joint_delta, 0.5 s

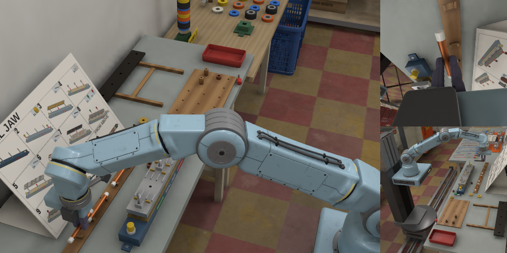R joints -14 60 9 51 -32 83 -90, 715 203 80, 0 0 -100, 100 -3 0, 11. Torso joints 505. Base. Camera 237 784 1003, 25 -71 -66, -94 -33 0

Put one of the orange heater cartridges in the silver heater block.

R573337514700521456472495 B500500500
